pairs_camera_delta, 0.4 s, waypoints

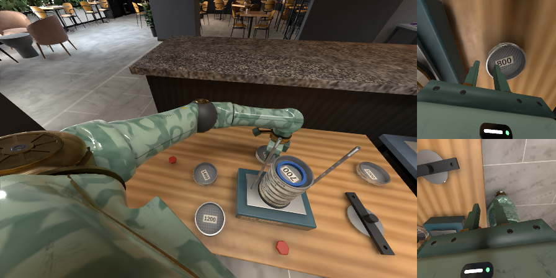R 455 311 264, 1 67 74, 1 74 -67, 30. L 262 78 610, 0 67 74, 49 -65 59, 31. Base. Camera 575, 0 -67 -74

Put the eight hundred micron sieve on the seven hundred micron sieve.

R: position x=+0 y=+0 z=+0 | L: position x=+2 y=+27 z=+32 rotation rx=+0.1 ry=+0.1 rz=-0.1 | base forward=+0 left=+0 turn_left=+0.0
